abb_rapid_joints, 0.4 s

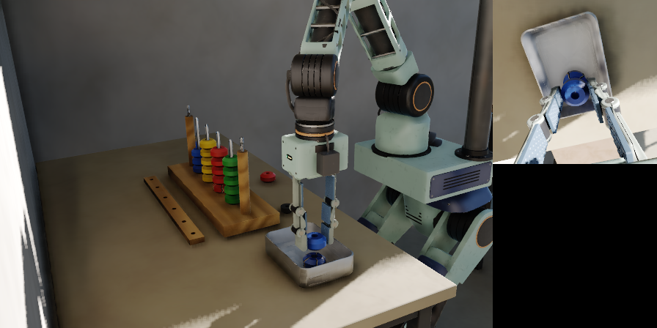R joints -10 33 30 93 -19 59 -43, 474 278 70, 0 0 -100, -100 2 0, 40. Torso joints 243. Base. Camera 892 929 484, -39 -86 -34, -90 43 -5
MoveAbsJ [-10.3,33.3,30.3,92.7,-19.0,59.0,-42.6], vmax, fine, tool0;
g_MoveTo 39.7;
Set_torso [243.0];
Set_base [0.0,0.0,0.0];

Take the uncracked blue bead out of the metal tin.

MoveAbsJ [-6.1,25.3,32.5,88.0,-14.2,70.7,-48.2], vmax, fine, tool0;
g_MoveTo 32.1;
